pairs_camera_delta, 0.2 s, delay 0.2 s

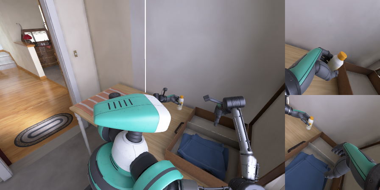R 414 130 764, -1 81 59, 46 -52 72, 78, tips 15 0 125, 22 93 126, 4 93 126, -13 94 122, -28 95 107. L 323 64 1158, 85 51 -10, -38 47 -80, 35, tips 15 -23 124, 21 -72 125, 4 -74 125, -12 -73 121, -28 -71 109. Base. Camera 785, -1 -86 -50

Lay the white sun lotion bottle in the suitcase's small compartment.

R: position x=+0 y=+0 z=+0 grip=+1 thumb thumb_x=+0 thumb_y=+0 thumb_z=+0 index index_x=+0 index_y=+0 index_z=+0 middle middle_x=+0 middle_y=+0 middle_z=+0 ring ring_x=+0 ring_y=+0 ring_z=+0 little little_x=+0 little_y=+0 little_z=+0 | L: position x=+9 y=-17 z=-21 rotation rx=+5.7 ry=+6.4 rz=+12.9 grip=-15 thumb thumb_x=+1 thumb_y=-15 thumb_z=-3 index index_x=+0 index_y=+8 index_z=-1 middle middle_x=+0 middle_y=+5 middle_z=-1 ring ring_x=+0 ring_y=+1 ring_z=-1 little little_x=+0 little_y=+0 little_z=+0 | base forward=+0 left=+0 turn_left=+0.0
